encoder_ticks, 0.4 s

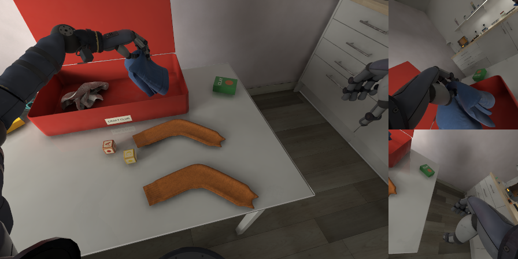R joints 105 69 -81 123 -100 82 -131, 483 -263 262, 0 0 -100, 100 10 0, 60, tips 15 9 125, 21 84 125, 4 84 125, -13 84 122, -28 87 109. L joints 65 55 -51 69 125 -50 -57, 684 315 198, 37 -42 -83, -56 61 -56, 0, tips 16 -47 121, 31 -57 125, 3 -61 126, -13 -52 121, -27 -54 109. Torso joints 567. Base. Head 12 50. Camera 126 17 534, 63 13 -77, 21 -98 0
3246,2834,1121,3444,905,2976,557,60,15,9,125,21,84,125,4,84,125,-13,84,122,-28,87,109,2783,2676,1464,2827,3467,1478,1395,0,16,-47,121,31,-57,125,3,-61,126,-13,-52,121,-27,-54,109,567,0,0,2048,2184,2617

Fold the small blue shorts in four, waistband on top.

3247,2834,1122,3443,905,2977,557,60,15,9,125,21,84,125,4,85,125,-13,85,122,-28,86,109,2913,2818,1358,3069,3239,1531,1807,0,21,-78,101,20,-38,116,4,-46,120,-13,-52,121,-27,-54,109,567,0,0,2048,2184,2617
